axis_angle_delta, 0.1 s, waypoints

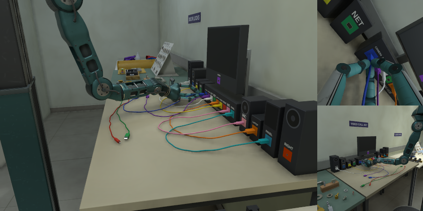R 655 72 897, 95 -27 -16, -17 -88 45, 2, tips 0 -9 153, 9 5 154, -6 4 152. Base. Camera 42 -922 1210, 36 88 -30, 92 -38 -3

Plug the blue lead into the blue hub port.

position: 0.1 -0.2 -0.1; gripper: 0.0; thumb: 0.0 0.5 -0.3; index: -0.7 -0.4 -0.4; middle: 0.6 -0.3 -0.3
base: 0.0 0.0 0.0
